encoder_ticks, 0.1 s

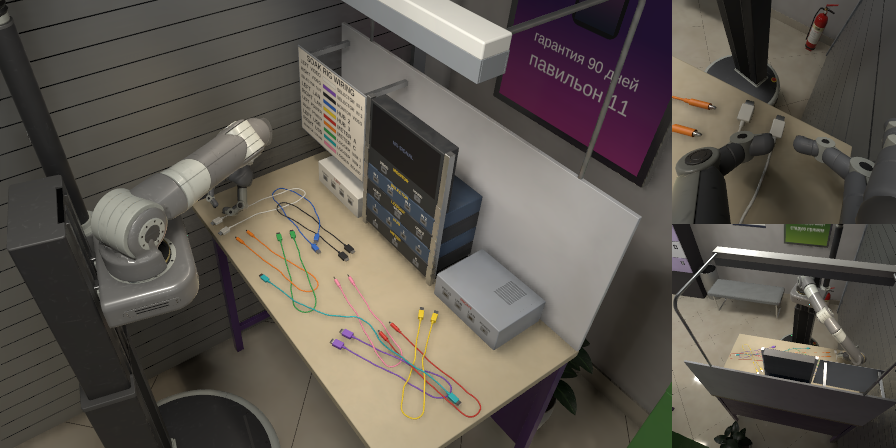R joints -38 93 45 47 -60 105 -96, 293 498 36, -60 -29 -74, -57 80 15, 22, tips 0 -24 158, 30 124 157, 0 22 160, -30 124 157. Torso joints 955. Camera 146 -994 1338, 25 68 -69, 94 -35 0
1618,3107,2561,2585,1365,3244,955,22,0,-24,158,30,124,157,0,22,160,-30,124,157,955

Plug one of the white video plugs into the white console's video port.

1612,3133,2555,2537,1377,3298,941,22,0,-24,158,30,125,157,0,21,160,-30,125,157,955
